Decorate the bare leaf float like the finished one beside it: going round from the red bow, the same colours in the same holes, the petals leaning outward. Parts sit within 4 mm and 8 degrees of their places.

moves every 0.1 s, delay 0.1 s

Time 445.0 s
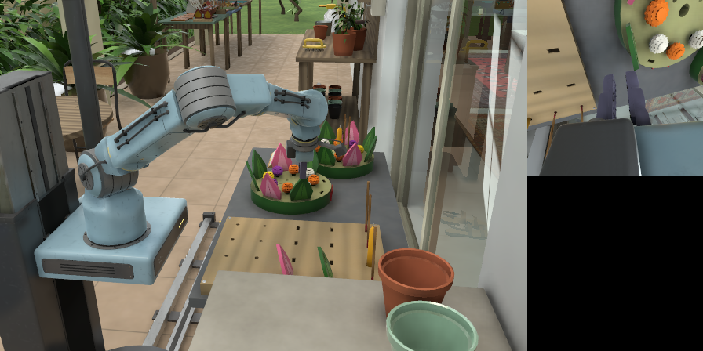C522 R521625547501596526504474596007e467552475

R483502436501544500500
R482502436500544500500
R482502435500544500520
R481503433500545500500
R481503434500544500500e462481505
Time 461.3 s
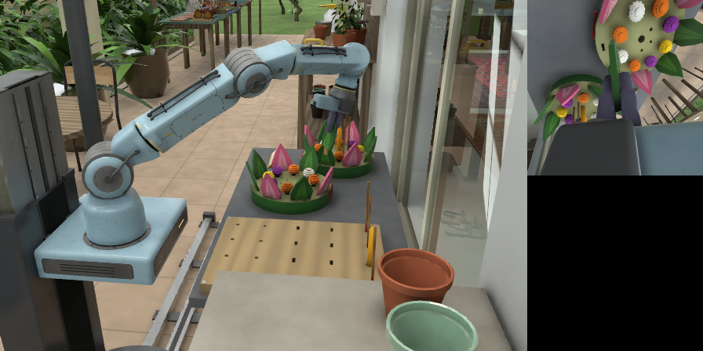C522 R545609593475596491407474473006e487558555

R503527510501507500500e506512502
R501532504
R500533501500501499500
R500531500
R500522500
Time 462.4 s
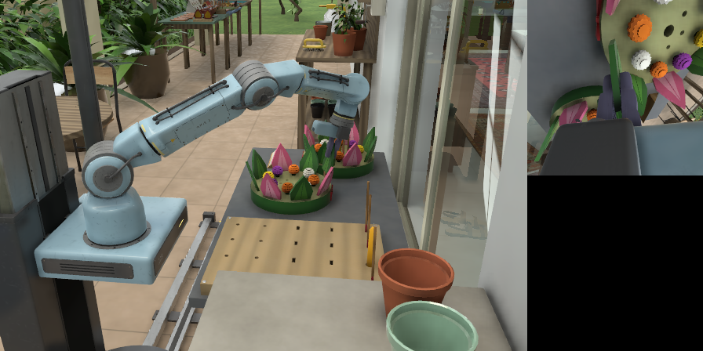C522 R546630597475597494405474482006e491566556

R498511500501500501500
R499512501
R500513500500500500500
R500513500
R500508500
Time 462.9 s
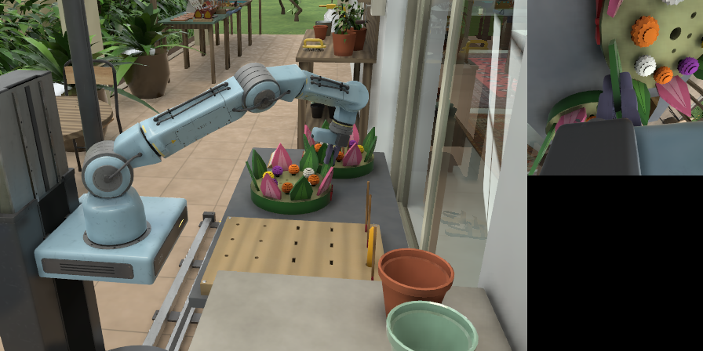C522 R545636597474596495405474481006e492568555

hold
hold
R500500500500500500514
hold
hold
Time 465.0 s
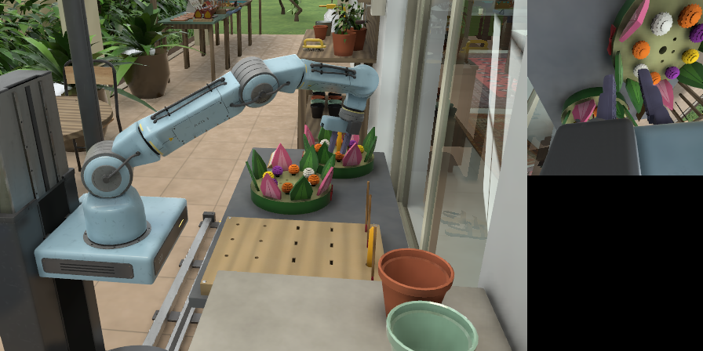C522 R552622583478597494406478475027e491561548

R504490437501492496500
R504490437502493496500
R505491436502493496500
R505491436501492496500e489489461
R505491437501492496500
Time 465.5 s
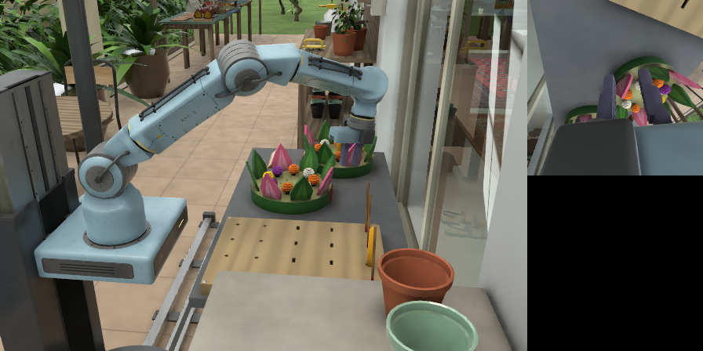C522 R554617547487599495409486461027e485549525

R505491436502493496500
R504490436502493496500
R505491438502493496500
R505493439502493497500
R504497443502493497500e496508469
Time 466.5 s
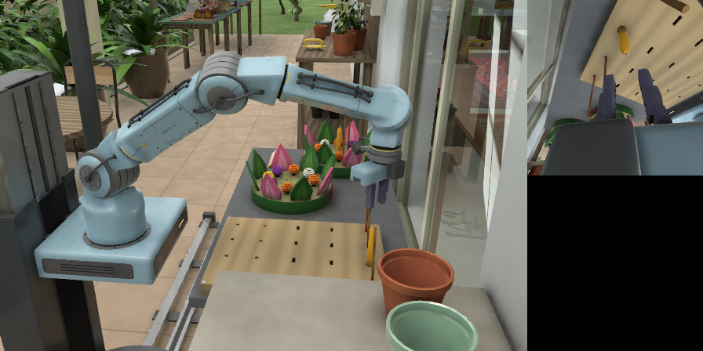C522 R559616491499600500420499440027e479551494

R500524498
R500515500
hold
hold
hold
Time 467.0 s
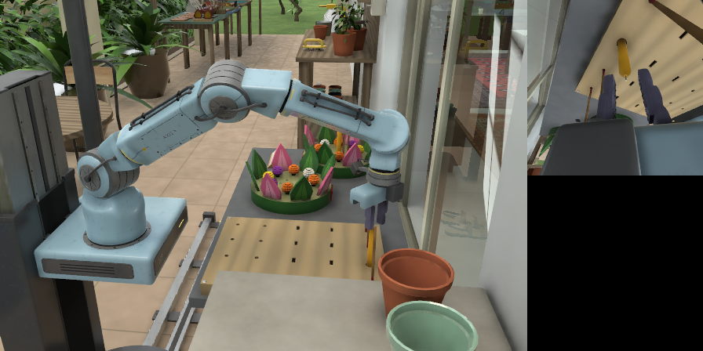C522 R559626489500600500421500439027e480554491

R499513502
R499525503
R498527501501501500500
R496521499e501507492
R497511498500500500500e500504494
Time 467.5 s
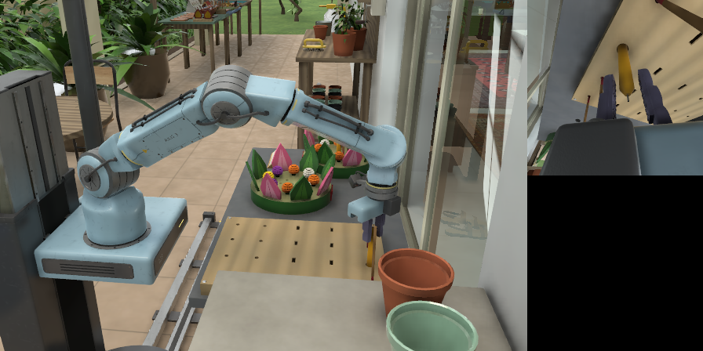C522 R558635489500600500420500440027e481556490

R499504499
R500500500
hold
R500500500500500500488
hold
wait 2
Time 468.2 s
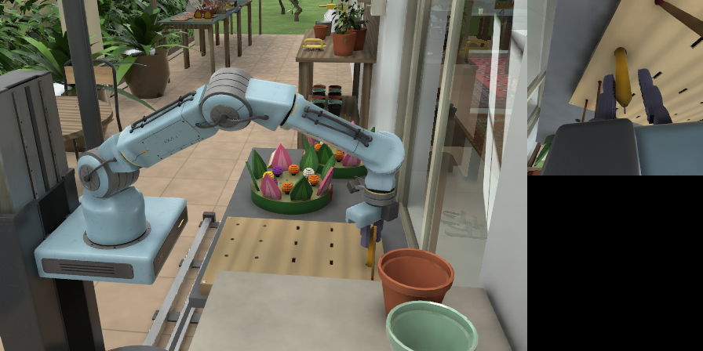C522 R557637489500600500420500440027e481557489

hold
hold
R500500500500500500497
hold
R500498500
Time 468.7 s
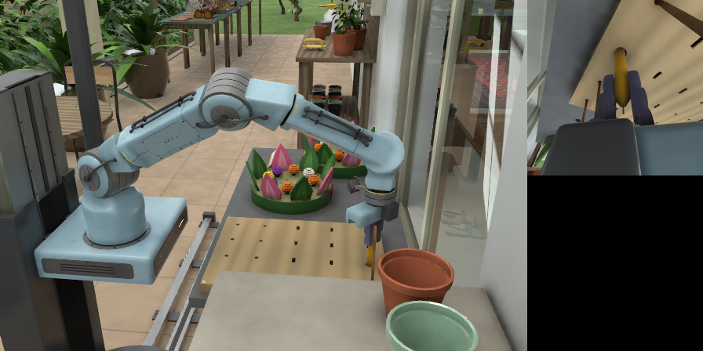C522 R557637489500600500420500440015e481557489

R500491500500500500496
R500483500500500500508
R501479500
R501481500
R500489500
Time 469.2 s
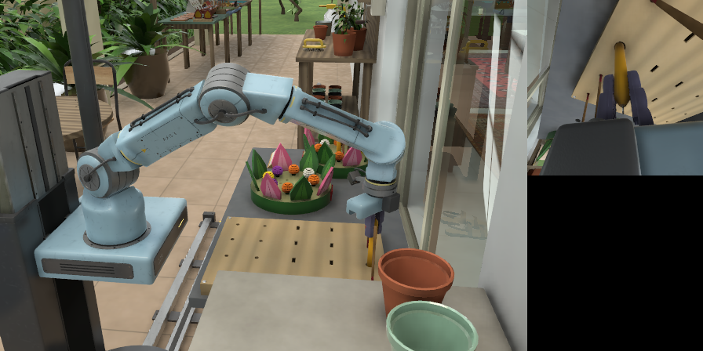C522 R558631489500600500420500440015e480555490

hold
hold
hold
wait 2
R499488502
R498476505
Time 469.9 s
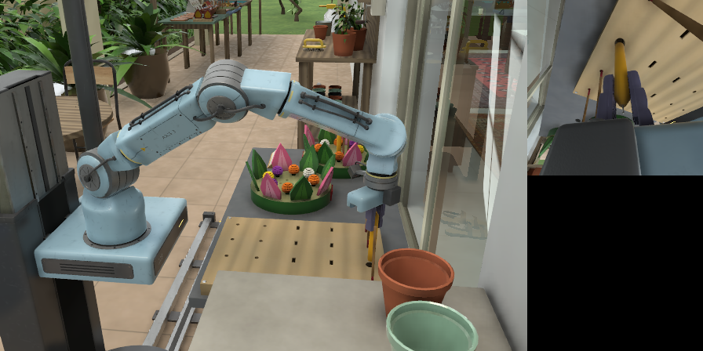C522 R558628489500600500420500440015e479554491

R494470517
R489473530
R484479545e486476516
R480486554
R478491557
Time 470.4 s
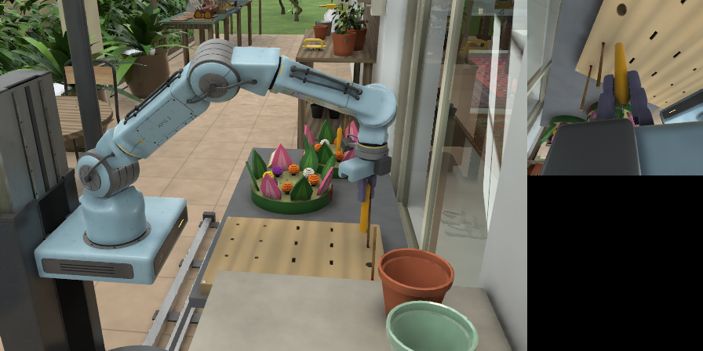C522 R553615502500600500420500440015e474544497

R478491557
R479490558500500500500
R479490558e489485523
R478491557
R478491557
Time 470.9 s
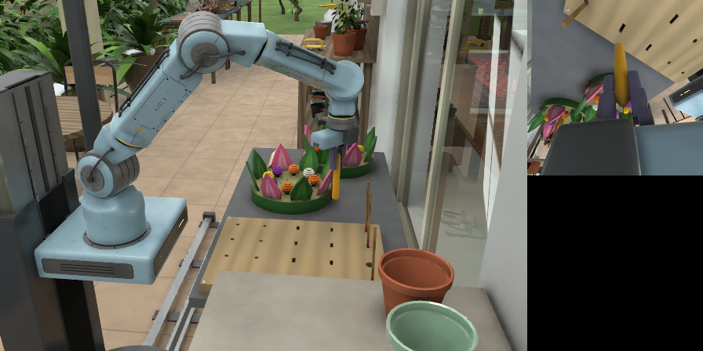C522 R541609533500600500420500440015e467532510

R479490558
R479490558
R479491557500500500500e495494524
R479491557e497496523
R480494555e498498524
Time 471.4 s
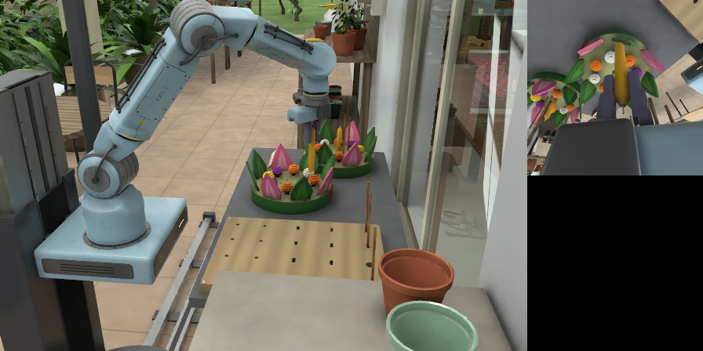C522 R529604565500600500420500440015e463527525

R481497551e500500524
R485505540500499499500e502503519
R490513527
R494520516
R496524510
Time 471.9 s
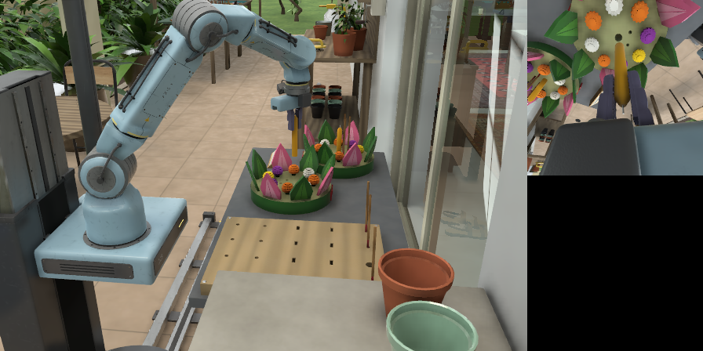C522 R519605589501600499420500439015e463528536

R498530505
R500533502
R500531501
R499525500
R499514500
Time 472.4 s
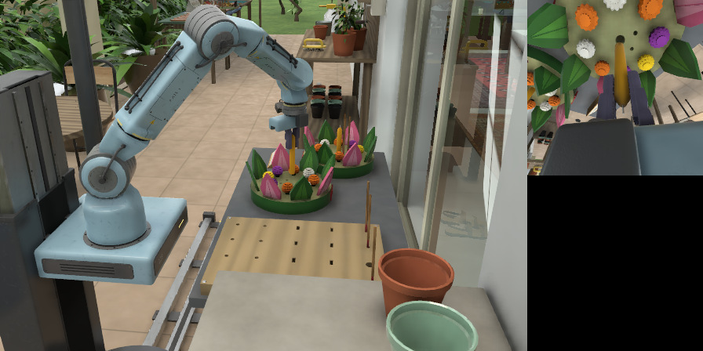C522 R518621592501600499420500440015e469533539

hold
R500500500
hold
R500501499
R500505499500500501500
R499508499501500501500
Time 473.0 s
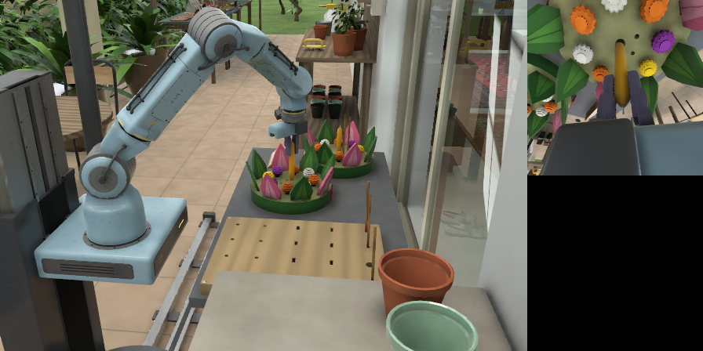C522 R518625592501600499420501439015e470534539

R499509500e506505497
R499509500
R501511500
R500512501
R500512500
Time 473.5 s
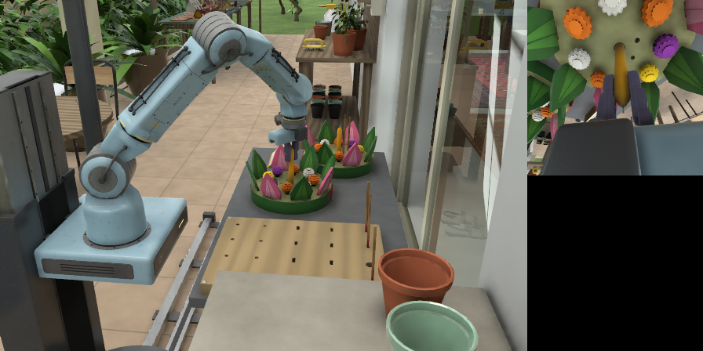C522 R518630592500600500420500439015e473536539

R500511500
R500507500
hold
hold
R500501500500500501511
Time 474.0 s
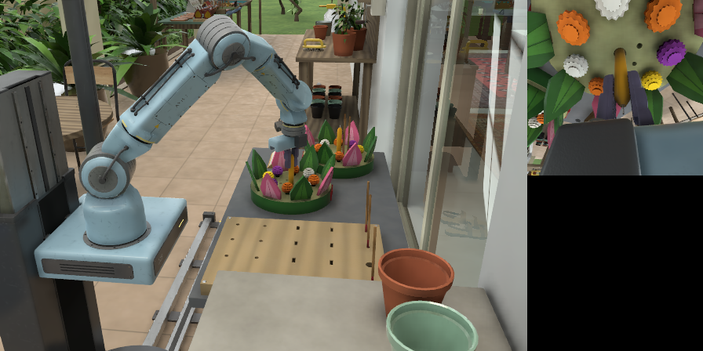C522 R518635592500600500420500439015e475538540

hold
hold
hold
R501499500
R502498501
R502498502
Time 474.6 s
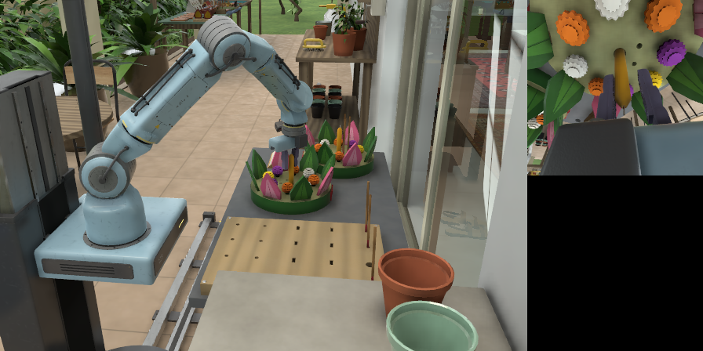C522 R518635592499600500420500439026e475538540

hold
hold
hold
hold
hold
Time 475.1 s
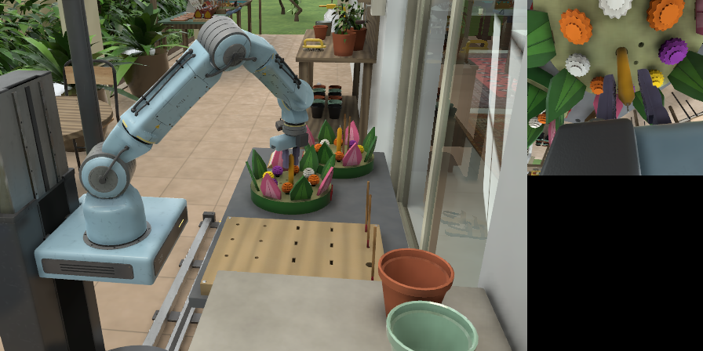C522 R519634593499600500420500439026e475539540

R500486500
R501472499500500500492
R504465494
R509467486500499500500
R520478469501497500500e498495478
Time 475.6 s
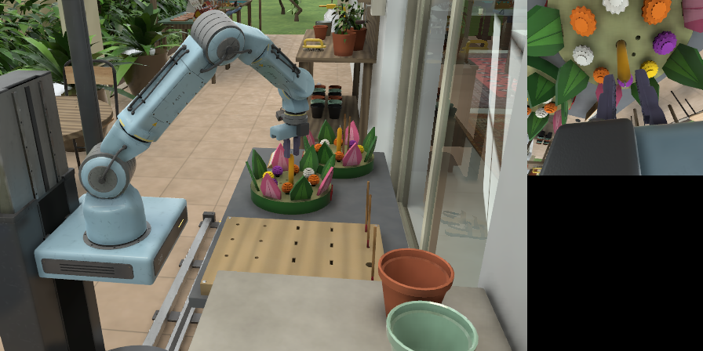C522 R519624592500600500420500439019e471535538

R530489453501495501500e506503470
R536495445501494501500e509508469
R536495445501493501500e509510471
R535495446500494501500e510511474
R536496445500494500500e511513475
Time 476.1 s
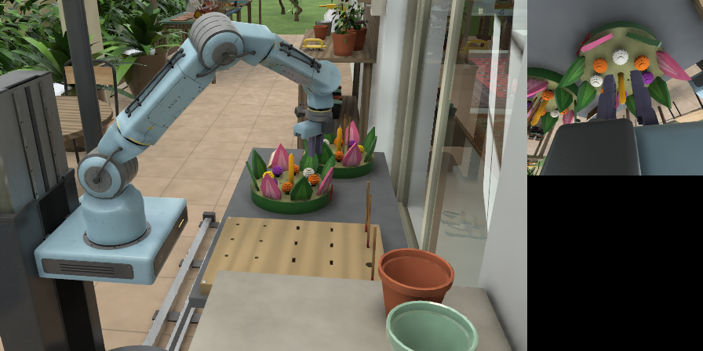C522 R535617568498600502427500432018e473536524

R535495445501494500500e512516476
R535495445501494501500e514519478
R535495446500494501500e516522482
R532496450500494500500
R523502464500496500500
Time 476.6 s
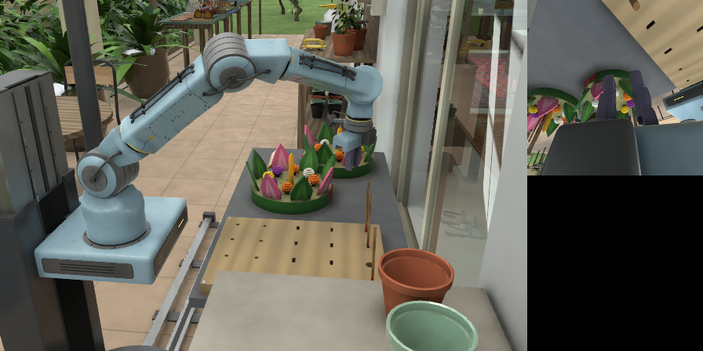C522 R555614538497600503435500424018e480545512

R513507479500498500500
R506506492
hold
hold
hold
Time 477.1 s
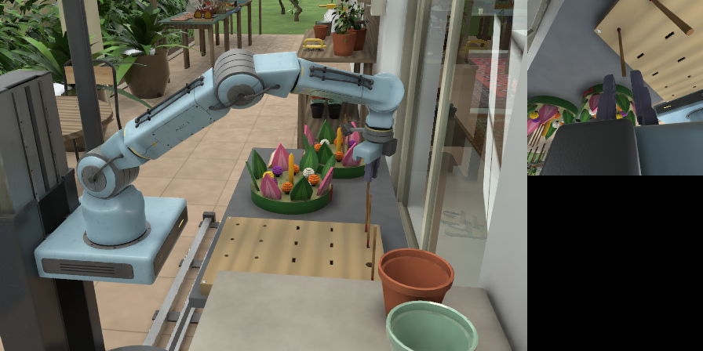C522 R562615527496600503438500421018e484552509

R498512501
R497523500
R496525498
R496519497
R497511498
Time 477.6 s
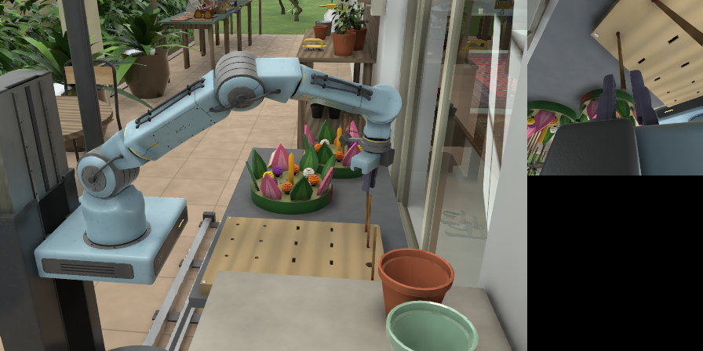C522 R561623526496600503438500421018e485553507

hold
hold
R500499500500499500489
hold
R500500500
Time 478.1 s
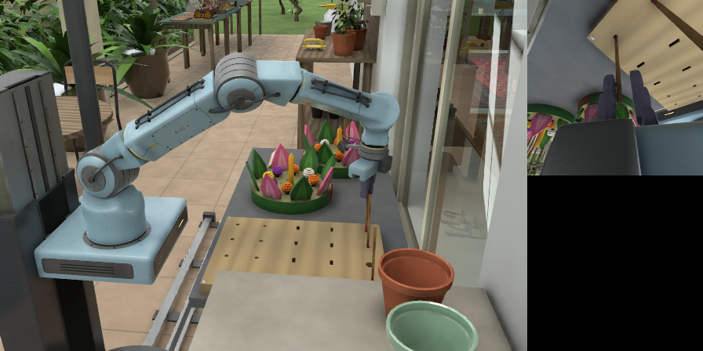C522 R560626526496600503439500421015e485553506

hold
R500499500
R500491500500500500497
R500483500
R500479500
